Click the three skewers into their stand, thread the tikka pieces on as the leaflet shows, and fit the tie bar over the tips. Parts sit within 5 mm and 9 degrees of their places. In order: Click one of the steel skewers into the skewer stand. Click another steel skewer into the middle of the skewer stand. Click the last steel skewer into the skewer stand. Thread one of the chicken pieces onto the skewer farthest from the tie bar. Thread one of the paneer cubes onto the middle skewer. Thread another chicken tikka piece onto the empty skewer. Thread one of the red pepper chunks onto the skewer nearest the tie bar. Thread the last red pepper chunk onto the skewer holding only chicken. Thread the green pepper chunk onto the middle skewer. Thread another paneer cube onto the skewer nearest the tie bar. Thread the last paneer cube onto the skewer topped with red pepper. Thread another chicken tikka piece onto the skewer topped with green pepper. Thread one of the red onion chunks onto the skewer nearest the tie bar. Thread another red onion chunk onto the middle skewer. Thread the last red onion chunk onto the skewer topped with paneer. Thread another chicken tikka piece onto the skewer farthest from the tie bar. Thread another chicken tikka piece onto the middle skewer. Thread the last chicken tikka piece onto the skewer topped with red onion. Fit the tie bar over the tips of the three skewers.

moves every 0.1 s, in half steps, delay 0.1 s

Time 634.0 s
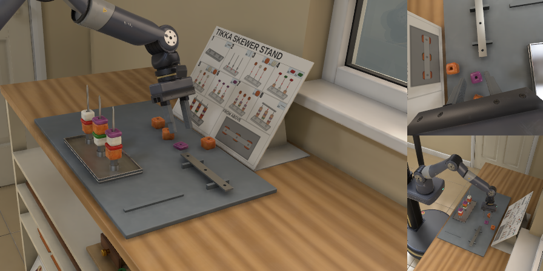C524 R494631541528591471428499430044e416535516

hold
R500502498
R500516498
R500530498
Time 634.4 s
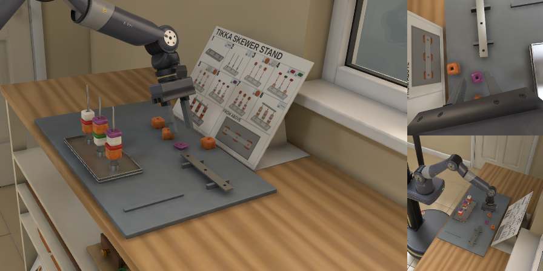C524 R494631541528591471428500430044e416536516

R498536500
R498536498
R498530498
R500522498
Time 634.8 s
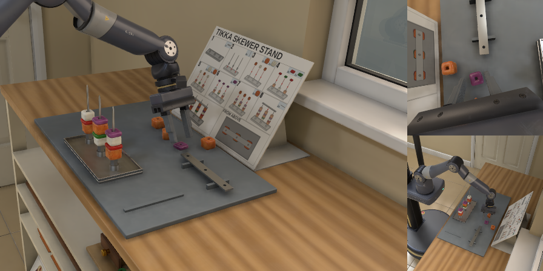C524 R494639541528591471428500430044e419540517

R500512498
R498506498
hold
hold
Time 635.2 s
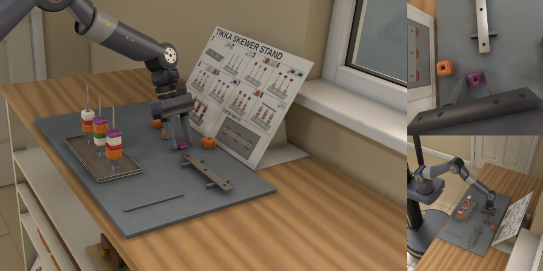C524 R494642541528591471428500430044e419541518

R500498498500500500483
hold
hold
hold
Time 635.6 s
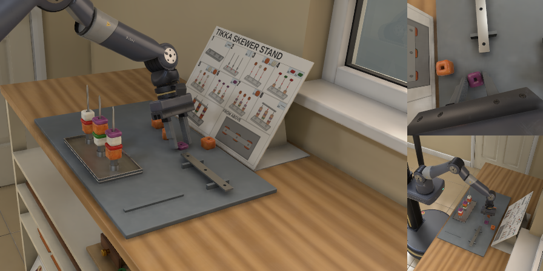C524 R494642541528591471428500430030e419541518

R500494500
R498472500
R494446499500500500496
R473424499500502500500
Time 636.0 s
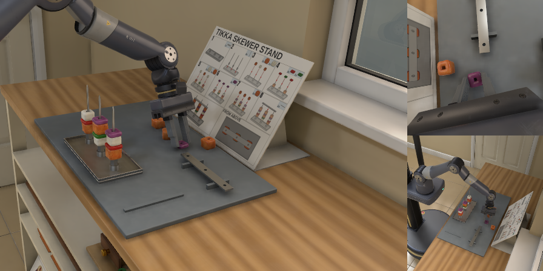C524 R494638542528591471428500430030e417538517

R453416500500504500500
R431418502500506500500
R419430502500508500500
R413434503500508500500
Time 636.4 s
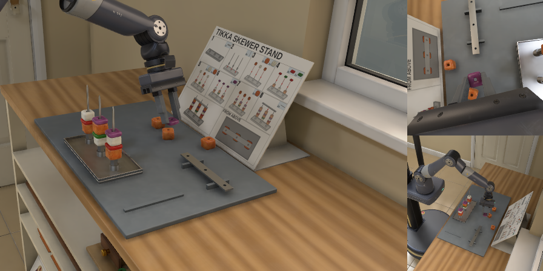C524 R482621542528591470426500433030e406524513

R411436503500510502500
R409438504498510502500
R405440502498508502500
R403444503500510500500
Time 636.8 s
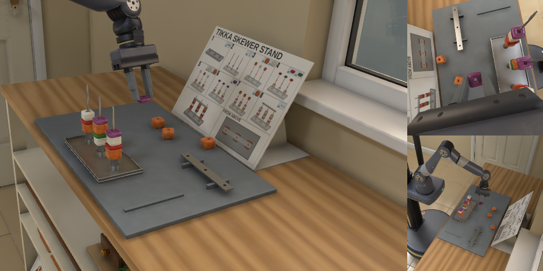C524 R466609543526591469422500437030e395516510

R403452503500510500500
R399460504500510502500
R399470504500510502500
R415486503498508502500
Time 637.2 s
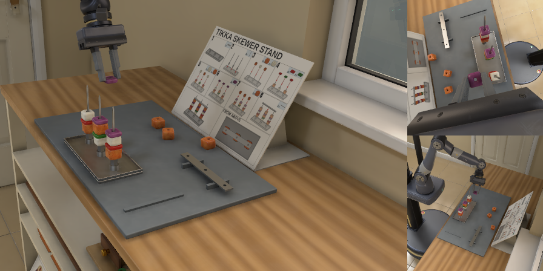C524 R445599544524591467418501442030e381507505

R435496501498506502500
R467502500
R489500498
hold
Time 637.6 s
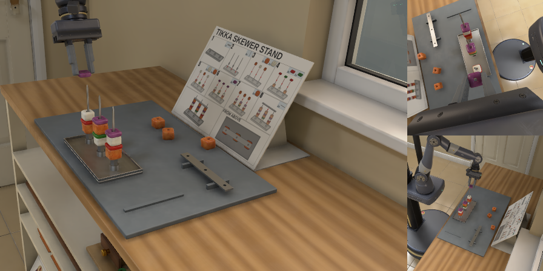C524 R431597544522591466416500446030e375505502

hold
R509502484
R517506471
R517508471
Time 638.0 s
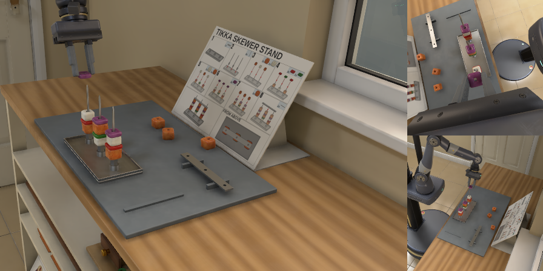C524 R433598542522591466416499446030e375504501

R512510476
R508512486500500498500
R503514493
R500516498
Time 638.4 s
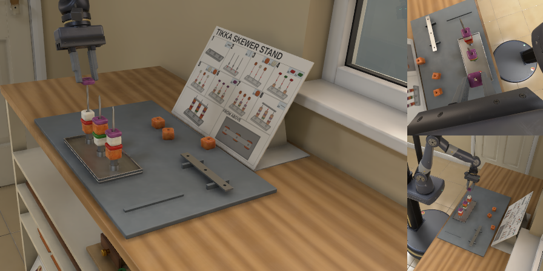C524 R434600538522591465416500446030e376504501

R500520498
R500538498
R500554498
R500558498
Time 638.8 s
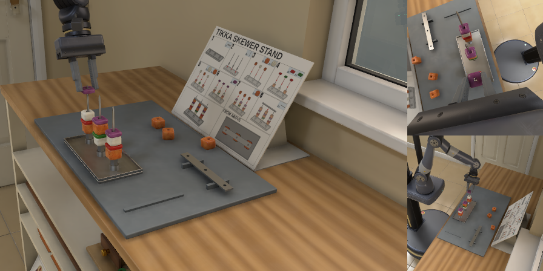C524 R434609538522591465416500446030e379506504

R500554498502500500500
R500542498
R500528498500500500511
R500512498
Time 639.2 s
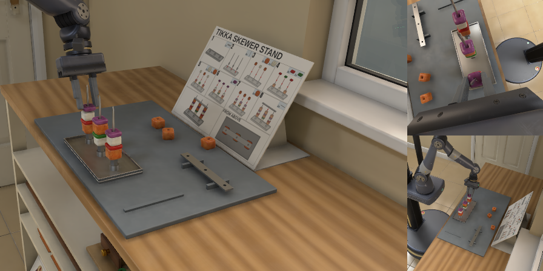C524 R435618538522591466416500446033e382509508

hold
hold
hold
hold
R489492518
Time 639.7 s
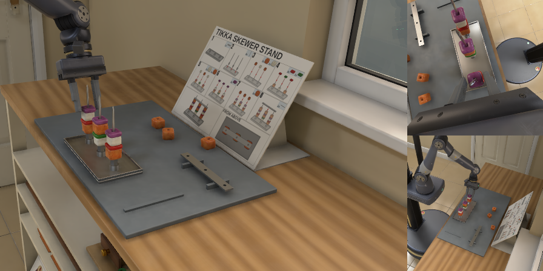C524 R434619538522591465416500446041e382509508

R483486540
R497486553
R524490555500498500503
R556496553
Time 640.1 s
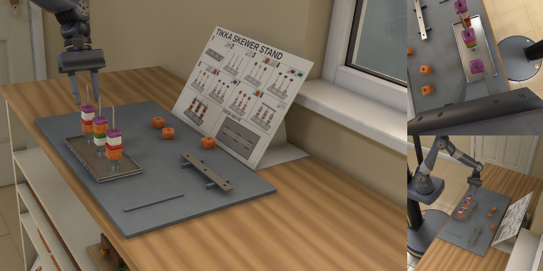C524 R435616549522591465416500445044e383511513

R580500551502498500500
R592504549
R591504547500496500500
R591508547
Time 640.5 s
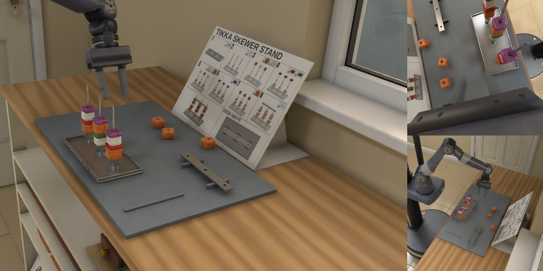C524 R453617560522591466417500444044e394522522

R590514547502496500500
R589524545502496500500
R580532541502496498500
R556540529
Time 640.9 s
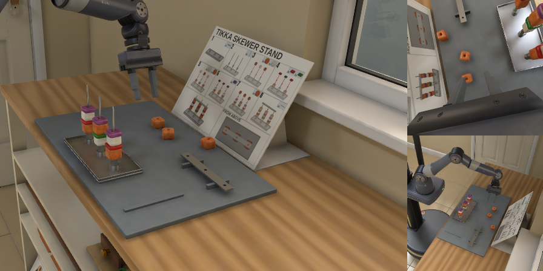C524 R472622571523591467419499442044e406538530

R529540515500498498500
R511524504
hold
hold
